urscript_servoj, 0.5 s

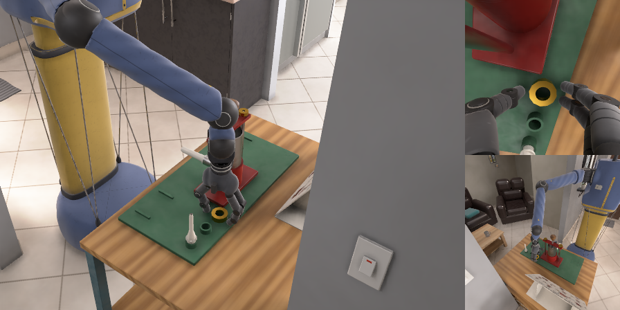R joints 89 30 -124 65 -57 13 119, 928 -340 896, 0 1 -100, 98 18 0, 65, tips 0 -45 176, 15 43 178, -15 43 178. Torso joints 894. Base. Camera 1561 -1261 2030, -42 65 -63, 82 58 5
servoj([1.5540, 0.5156, -2.1628, 1.1343, -1.0003, 0.2254, 2.0825])
rq_move(145)
set_thumb([0.000, -0.045, 0.176])
set_index([0.015, 0.043, 0.178])
set_middle([-0.015, 0.043, 0.178])
set_torso([0.894])
set_base([0.000, 0.000, 0.0000])

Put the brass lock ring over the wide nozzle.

rq_move(171)
set_thumb([0.000, -0.038, 0.176])
set_index([0.015, 0.038, 0.178])
set_middle([-0.015, 0.039, 0.178])
set_base([0.000, 0.000, -0.0002])
